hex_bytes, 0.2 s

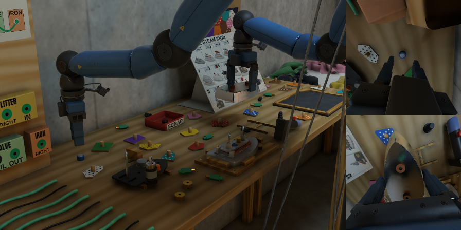R 236 394 1451, 0 100 0, 64 0 -77, 90. L -291 467 1156, 1 100 0, -35 0 94, 46. Base. Camera 536, -1 33 95, 100 2 0

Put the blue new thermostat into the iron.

8008008008008008002727F18038388008008008D6800800800
